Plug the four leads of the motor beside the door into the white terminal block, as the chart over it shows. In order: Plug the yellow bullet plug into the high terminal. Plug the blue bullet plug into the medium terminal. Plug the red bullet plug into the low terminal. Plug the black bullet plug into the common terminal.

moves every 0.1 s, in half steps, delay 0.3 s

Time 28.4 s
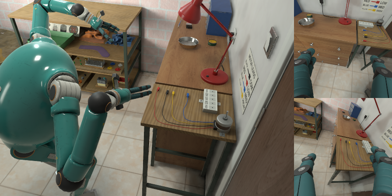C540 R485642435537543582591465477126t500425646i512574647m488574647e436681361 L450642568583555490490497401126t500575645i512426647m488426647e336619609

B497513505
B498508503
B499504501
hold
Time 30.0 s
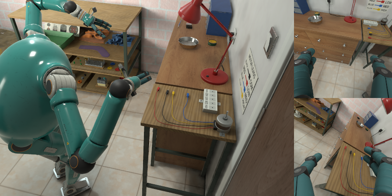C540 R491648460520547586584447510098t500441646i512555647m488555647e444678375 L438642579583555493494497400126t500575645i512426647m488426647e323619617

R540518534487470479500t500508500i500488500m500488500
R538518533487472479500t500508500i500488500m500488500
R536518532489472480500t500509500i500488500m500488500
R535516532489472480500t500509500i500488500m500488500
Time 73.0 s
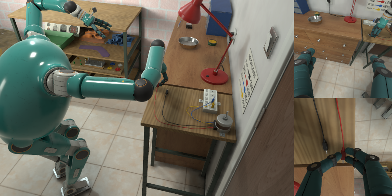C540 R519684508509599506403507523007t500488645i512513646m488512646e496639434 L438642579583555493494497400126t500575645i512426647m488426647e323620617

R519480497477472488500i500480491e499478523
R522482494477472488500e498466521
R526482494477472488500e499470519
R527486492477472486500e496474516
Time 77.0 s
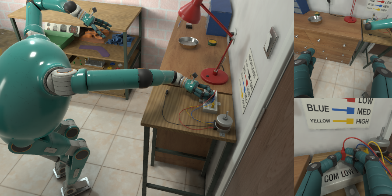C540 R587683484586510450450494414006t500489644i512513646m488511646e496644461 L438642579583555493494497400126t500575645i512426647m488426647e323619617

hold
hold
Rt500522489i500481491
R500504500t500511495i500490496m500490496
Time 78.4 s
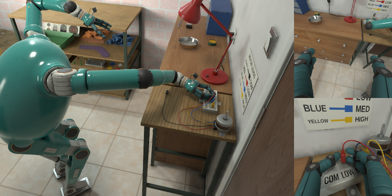C540 R588683484585512450449500414012t500486645i512515646m488514647e496644460 L438642579583555493494497400126t500575645i512426647m488426647e323619617

Rt500502501i500496500
Rt500498501i500496500m500498500
Ri500495500m500500499
Ri500495500
Ri500495500
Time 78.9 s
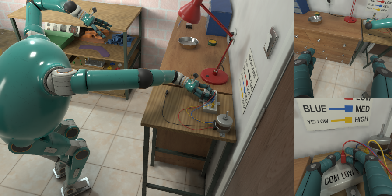C540 R588683484585512449449500414009t500486646i512512647m488513648e496644460 L438642579583555493494497400126t500575645i512426647m488426647e323619617

Rt500502500i500499500m500499500
Rt500512495i500493496m500491497
Rt500520491i500486493m500485494
R500500500t500518492i500487494
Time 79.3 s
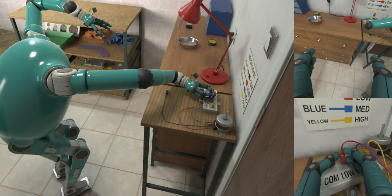C540 R588683483585512449449500414009t500484646i512508647m488513647e496644460 L438642579583555493494497400126t500575645i512426647m488426647e323619617

Rt500519491i500486493m500485493
R500506500i500485493
R500512500t500519490m500484493
R500518500t500521489i500483492m500483492
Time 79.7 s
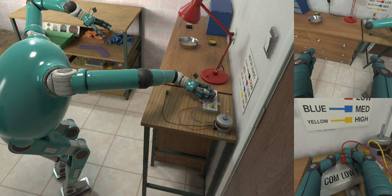C540 R588683483585512449449500414005t500487645i512507646m488511646e496644460 L438642579583555493494497400126t500575645i512426647m488426647e323619617

R501522498500498500500t500523487i500481490m500481491
R501526498t500526486i500479489m500479490
R501524498
R500524500t500525486
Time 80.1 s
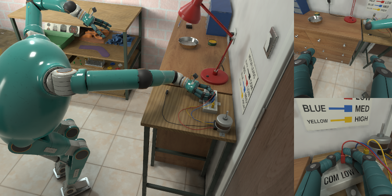C540 R588684483585512449449500414004t500487645i512507646m488511646e496645461 L438642579583555493494497400126t500575645i512426647m488426647e323619617

hold
hold
R500512500
R500500500
R500498500
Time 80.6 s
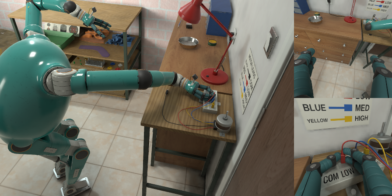C540 R588684483586510450449501414004t500488644i512507646m488511646e496646461 L438642579583555493494497400126t500575645i512426647m488426647e323619617

R501496498
hold
hold
hold
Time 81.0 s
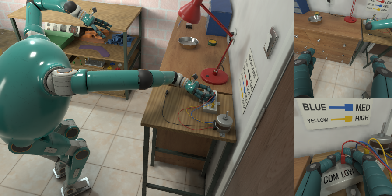C540 R588684483586512450450500414004t500488644i512507646m488511646e496645460 L438642579583555493494497400126t500575645i512426647m488426647e323619617

hold
R501494498
hold
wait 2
Rt500523488i500482491m500482492
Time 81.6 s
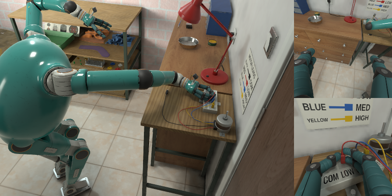C540 R588684483586512450450500414004t500488644i512507646m488510646e496645460 L438642580583555493494497400126t500575645i512426647m488426647e323619617

R500498500t500511495i500493496m500492496
Rt500498500i500507500m500504500
Rt500493501i500511500m500508500
R496498500t500492501i500512500m500508500
R490502504t500493501i500508501m500506501
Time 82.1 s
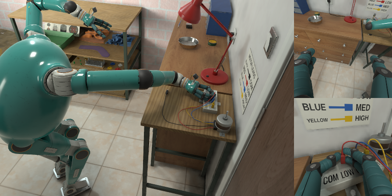C540 R588684483586512450450500414004t500487644i512507646m488511646e496645460 L438642579583555493494497400126t500575645i512426647m488426647e323619617

R480500511t500498501i500503501m500502501
R471496518502502501500
R469490518513504505500t500501500i500499500
R472484515526506511500
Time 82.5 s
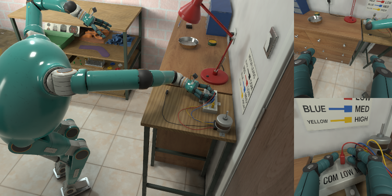C540 R588683483586512450450500414021t500480645i512519646m488519646e496644460 L438642579583555493494497400126t500575645i512426647m488426647e323619617

R471480512533506516500e502464479
R469482513532508517500e499464480
R465482512530508517500e502470486
R462484513530510517500
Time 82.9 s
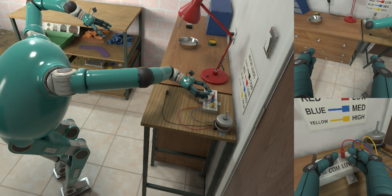C540 R581681487584520449447507415022t500480646i512519647m488519647e496641458 L438642580583555493494497400126t500575645i512426647m488426647e323619617

R461484512530510517500
R460486514530512517500
R459486511529514518500
R459488511527514518500
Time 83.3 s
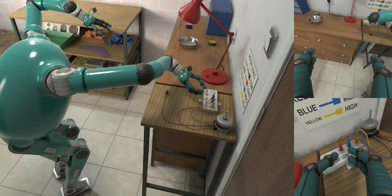C540 R573678490577542452441520422021t500480646i512519647m488519647e496634454 L438642579583555493494497400126t500575645i512426647m488426647e323620617

R459490511527514518500
R458492513527516518500
R459494511525518517500
R459496509525518517500
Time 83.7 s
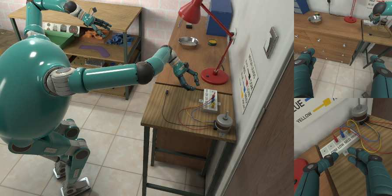C540 R564675493566562457431528433021t500480646i512519647m488519647e496630450 L438642579583555493494497400126t500575645i512426647m488426647e323619617

R462498508525520517500
R463498506524520516500
R465500507524522516500
R466500508524522516500
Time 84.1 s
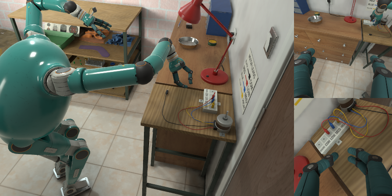C540 R554674496552578464420530449021t500480646i512519647m488519647e496629448 L438642580583555493494497400126t500575645i512426647m488426647e323620617

R467502506524522516500
R469504507524522514500
R472506506524524514500
R472508504523524514500e498502478
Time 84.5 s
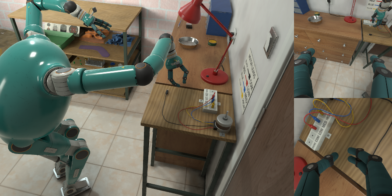C540 R546674498537589473409528468021t500480646i512519647m488519647e496629445 L438642579583555493494497400126t500575645i512426647m488426647e323620617

R474508505523524514500e497500475
R477508503523524512500
R480512502523524512500
R482514501523524512500
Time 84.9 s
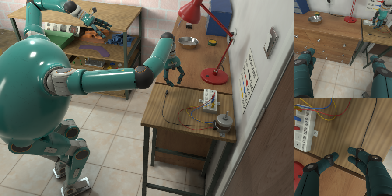C540 R539676499523596484403522489021t500480646i512519647m488519647e496630441 L438642579583555493494497400126t500575645i512426647m488426647e323619617

R484512502523526512500
R485516500522524509500
R487526501515516506500
R488530502507506503500
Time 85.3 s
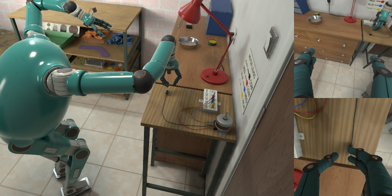C540 R534678500513599499401513511021t500480646i512519647m488519647e495631435 L438642579583555493493497400126t500575645i512426647m488426647e323619617

R493520501
hold
hold
hold
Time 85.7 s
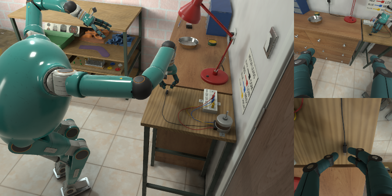C540 R531683501509599509403506524021t500480646i512519647m488519647e495634429 L438642579583555493494497400126t500575645i512426647m488426647e323619617

hold
hold
R501502503
R501504503
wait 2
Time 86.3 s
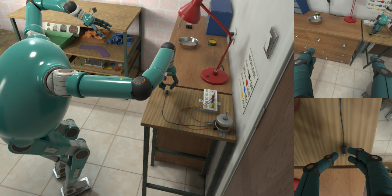C540 R531684501509599509403506524021t500480646i512519647m488519647e495634429 L438642579583555493494497400126t500575645i512426647m488426647e323619617

hold
R497514501502506501500
R497528503501510503500
R497530503
R499524502500502500500
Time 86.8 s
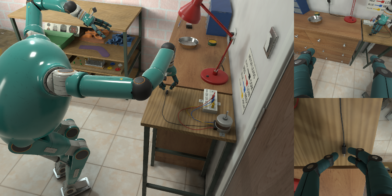C540 R531684501509599509403506524021t500480646i512519647m488519647e495634429 L438642579583555493494497400126t500575645i512426647m488426647e323619617

R499518502
R500514500
R500508500
hold
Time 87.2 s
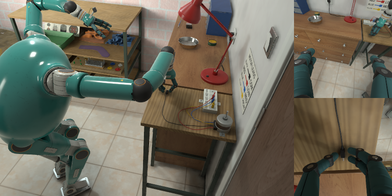C540 R531690502508599509404505528021t500480646i512519647m488519647e495637429 L438642579583555493494497400126t500575645i512426647m488426647e323619617

hold
R500502500t500505500i500496500m500494500
R500500500498498499500
Rt500505500i500496500m500494500
Rt500505500i500496501m500494500
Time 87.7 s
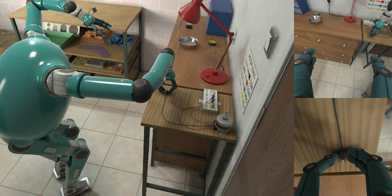C540 R530692502508599509404505529021t500480646i512518646m488519647e495638429 L438642579583555493494497400126t500575645i512426647m488426647e323619617

Rt500505500i500496501m500494500
Rt500501500i500495500m500499499
Rt500503499i500498499m500496499
Rt500509496i500495497m500493497
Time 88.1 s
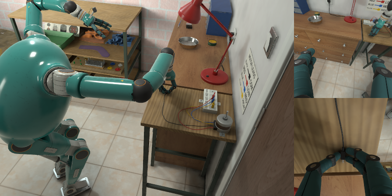C540 R530692502508599508404506528010t500486646i512514647m488512647e495637429 L438642579583555493494497400126t500575645i512426647m488426647e323619617

Rt500514494i500492496m500489496
R500498500t500514493i500490496m500489495
R500490500
R500482500t500513494m500488495
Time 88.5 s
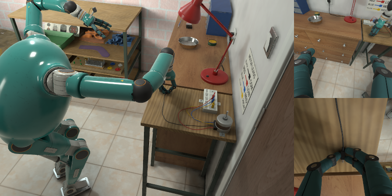C540 R530692502508599508404506528008t500487646i512513647m488511647e495637429 L438642579583555493494497400126t500575645i512426647m488426647e323619617

R500472500
R500468500e498480499
R500478500
hold
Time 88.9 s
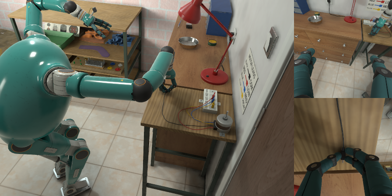C540 R530689502509599508404506528007t500488645i512513646m488511647e495637429 L438642579583555493494497400126t500575645i512426647m488426647e323619617

hold
R504490502491488496500t500515493i500488495m500486494
R506478502480478492500t500523488i500481492m500480491
R506476502476474490500t500526485i500479490m500478489
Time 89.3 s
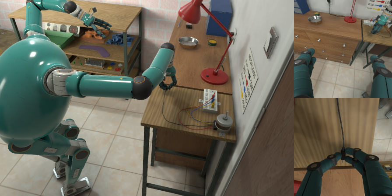C540 R530685502508599509404506528007t500488645i512513646m488511647e495634429 L438642579583555493494497400126t500575645i512426647m488426647e323619617

R511478500476474490500
R515478500474474489500
R517480501474474489500t500525486
R520482499475474487500
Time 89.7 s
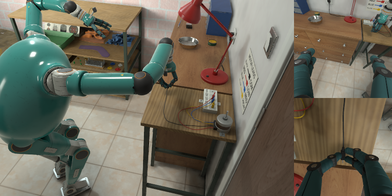C540 R532681502514599496402514511006t500489645i512512646m488510647e495632435 L438642580583555493494497400126t500575645i512426647m488426647e323619617

R522482498475474487500
R527484498475476487500
R531484498475476487500
R534486497476476486500
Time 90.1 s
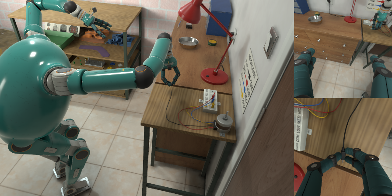C540 R536677501524595481403522488006t500489645i512512646m488511647e496630442 L438642579583555493494497400126t500575645i512426647m488426647e323619617

R536488497476476486500
R538490498474478485500
R540490497474478485500
R543494496474478485500
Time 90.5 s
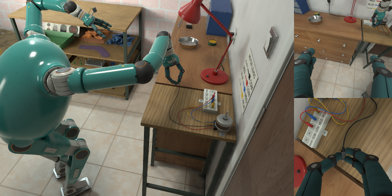C540 R543673500538587469410527466006t500489645i512512646m488511647e496628448 L438642579583555493494497400126t500575645i512426647m488426647e323619617

R545496495475480483500
R548496494473480482500
R548498494473482482500
R550500495473484482500
